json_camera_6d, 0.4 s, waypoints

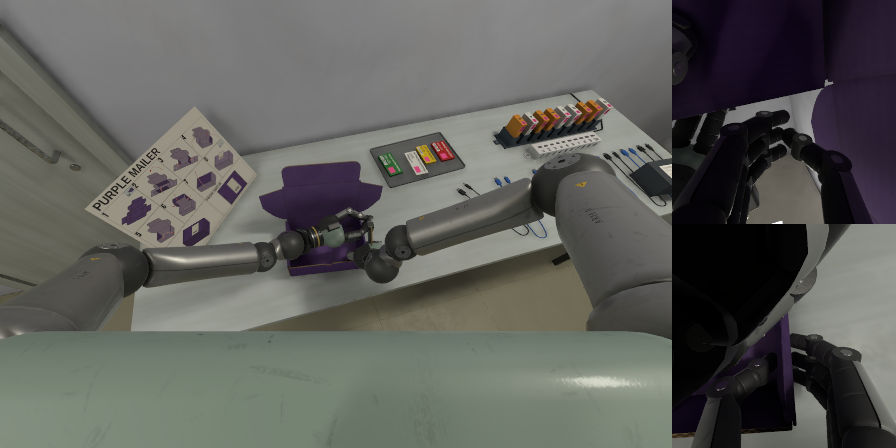R 85 87 825, -8 -3 100, 99 -11 7, 9, tips 0 -14 143, 23 13 145, 0 13 145, -23 13 144. L 85 -10 777, 89 -28 35, -38 -90 22, 0, tips 0 6 144, 23 -3 145, 0 -7 147, -23 -2 145. Base. Head 0 60. Camera 801, 0 -50 -87
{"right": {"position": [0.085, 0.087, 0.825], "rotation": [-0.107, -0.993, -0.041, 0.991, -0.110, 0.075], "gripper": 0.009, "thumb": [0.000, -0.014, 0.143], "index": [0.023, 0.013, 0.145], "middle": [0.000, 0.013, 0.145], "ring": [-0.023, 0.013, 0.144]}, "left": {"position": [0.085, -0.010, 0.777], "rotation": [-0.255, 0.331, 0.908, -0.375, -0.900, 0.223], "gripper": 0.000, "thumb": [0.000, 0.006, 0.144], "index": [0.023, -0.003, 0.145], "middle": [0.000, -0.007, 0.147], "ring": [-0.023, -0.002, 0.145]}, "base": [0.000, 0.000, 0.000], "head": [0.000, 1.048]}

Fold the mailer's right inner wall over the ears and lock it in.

{"right": {"position": [0.085, 0.087, 0.825], "rotation": [-0.105, -0.994, -0.041, 0.991, -0.108, 0.078], "gripper": 0.000, "thumb": [0.000, 0.013, 0.128], "index": [0.023, 0.001, 0.140], "middle": [0.000, -0.001, 0.139], "ring": [-0.023, 0.001, 0.140]}, "left": {"position": [0.089, -0.005, 0.790], "rotation": [-0.256, 0.331, 0.908, -0.374, -0.900, 0.223], "gripper": 0.000, "thumb": [0.000, 0.006, 0.144], "index": [0.023, -0.005, 0.146], "middle": [0.000, -0.005, 0.146], "ring": [-0.023, -0.002, 0.146]}, "base": [0.000, 0.000, 0.000], "head": [0.003, 1.046]}
